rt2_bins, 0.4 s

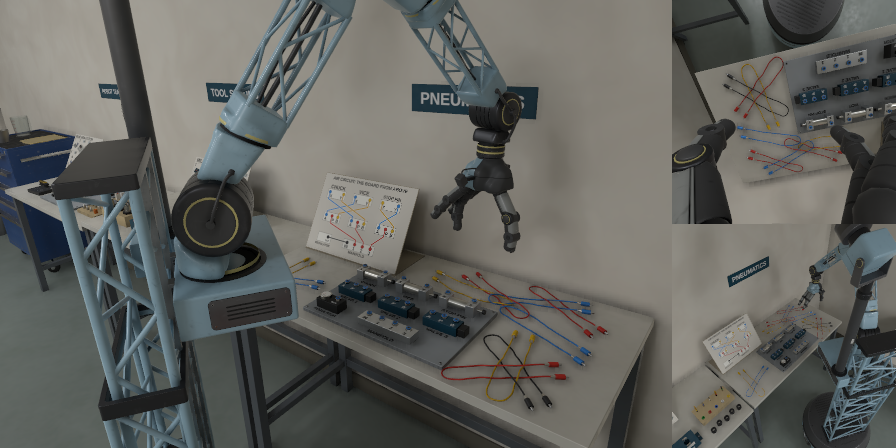R 648 68 334, -7 -1 -100, -30 95 1, 132, tips 0 -79 176, 30 125 157, 0 76 179, -30 124 157. Camera 58 -880 795, 23 90 -37, 96 -27 -6

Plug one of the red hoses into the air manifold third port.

0 139 113 109 127 141 186 78 128 134 128 128 128 128 128 117 128 128 128 128
